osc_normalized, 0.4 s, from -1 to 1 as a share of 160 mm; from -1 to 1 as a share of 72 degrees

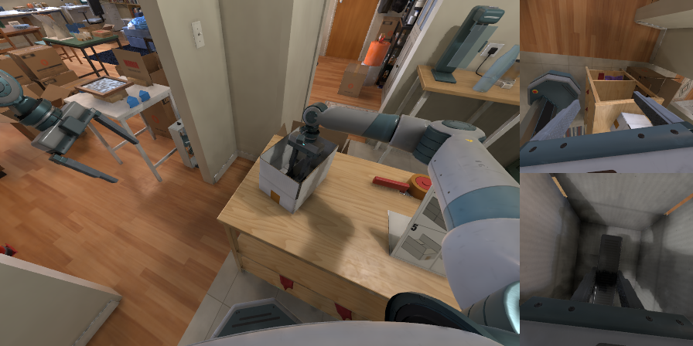R 623 -235 64, -14 16 -98, 78 62 -1, 45. L 588 345 258, 12 -41 -90, 93 -27 24, 128. Base. Head -8 48. Camera 134 -10 643, 66 -9 -75, -14 -99 0

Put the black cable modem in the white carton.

[0.001, 0.004, -0.004, -0.002, -0.003, 0.000, -0.07, 0.000, 0.000, 0.000, 0.000, 0.000, 0.000, -1.00, 0.000, 0.000, 0.000, 0.000, 0.000]
